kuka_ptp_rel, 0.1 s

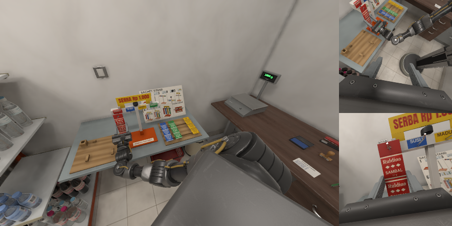R joints 32 -4 -35 48 65 12 -161, 721 -263 199, 82 -47 32, -50 -86 1, 56. L joints 118 38 -104 95 -54 45 -115, 532 141 449, -12 -61 -78, -98 19 0, 70. Torso joints 826. Base. Head -49 38. Camera 108 -64 735, 52 -59 -61, -75 -66 0

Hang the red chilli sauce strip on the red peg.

R: PTP_REL {A1 0.69, A2 -0.24, A3 0.58, A4 -1.45, A5 -0.35, A6 0.56, A7 0.58}
R: GRIP(52.1)
